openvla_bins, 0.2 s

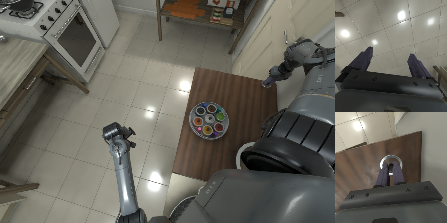R 661 -193 874, 0 36 93, 96 27 -11, 14. L -240 165 783, 0 36 93, -69 67 -26, 94. Base. Camera 804, 0 -36 -93

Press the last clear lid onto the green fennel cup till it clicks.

125 127 121 128 128 128 20 128 128 128 128 128 128 255 128 128 128
